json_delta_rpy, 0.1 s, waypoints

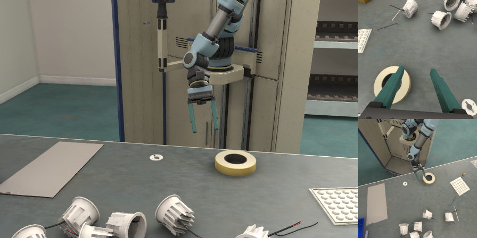R 449 -509 906, 56 -38 -74, -68 -72 -15, 59. Camera 1192 -1329 1370, -68 64 -37, 69 73 0

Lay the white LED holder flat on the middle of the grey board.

{"arm": {"position": {"x": -20.0, "y": -16.6, "z": -8.2}, "rotation": {"roll": -0.4, "pitch": 1.6, "yaw": -5.0}}}
